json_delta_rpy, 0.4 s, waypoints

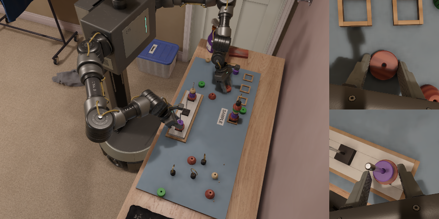R 492 -196 96, 37 38 -85, 71 -70 0, 46. L 593 191 38, 42 -4 -91, -9 -100 0, 47. Camera 825 -878 1236, -31 51 -81, 86 52 0

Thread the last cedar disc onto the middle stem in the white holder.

{"right": {"position": {"x": 38.4, "y": -49.7, "z": 35.4}, "rotation": {"roll": -0.6, "pitch": 0.9, "yaw": -1.5}}, "left": {"position": {"x": -11.1, "y": -66.3, "z": 55.0}, "grip": 0.35}}
